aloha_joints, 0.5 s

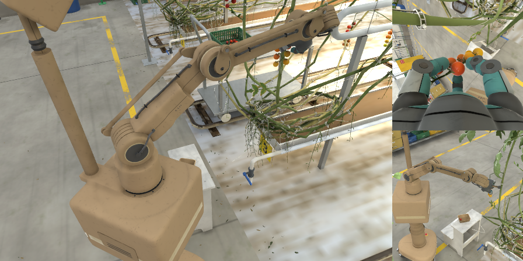R joints 39 55 83 46 91 108, 693 -340 1342, 44 57 -70, -67 -32 -67, 35, tips 0 -28 119, 24 14 119, -25 14 119. Torso joints 251. Camera -491 -525 1874, 67 37 -65, 44 -90 -6
[0.684, 0.962, 1.451, 0.797, 1.591, 1.889, 0.27, 0.000, -0.028, 0.119, 0.024, 0.014, 0.119, -0.025, 0.014, 0.119, 0.251]

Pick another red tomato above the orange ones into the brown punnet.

[0.684, 0.971, 1.442, 0.797, 1.590, 1.890, 0.19, 0.000, -0.023, 0.119, 0.019, 0.010, 0.120, -0.021, 0.012, 0.119, 0.251]
